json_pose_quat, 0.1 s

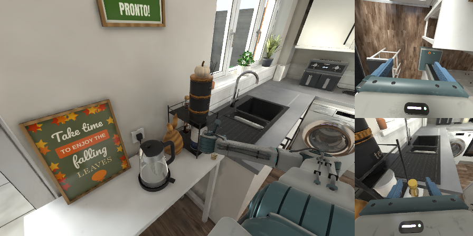R 440 -652 1099, 28 -86 -42, -95 -31 0, 62. L 450 378 1249, 0 0 -100, 0 -100 0, 110. Camera 119 -61 1599, 63 -58 -52, -68 -74 0
{"right": {"position": [0.440, -0.652, 1.099], "rotation": [0.317, 0.682, -0.493, 0.437], "gripper": 0.062}, "left": {"position": [0.450, 0.378, 1.249], "rotation": [0.000, -1.000, 0.000, 0.001], "gripper": 0.110}}

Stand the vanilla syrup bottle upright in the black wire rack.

{"right": {"position": [0.446, -0.663, 1.088], "rotation": [0.301, 0.697, -0.478, 0.441]}}
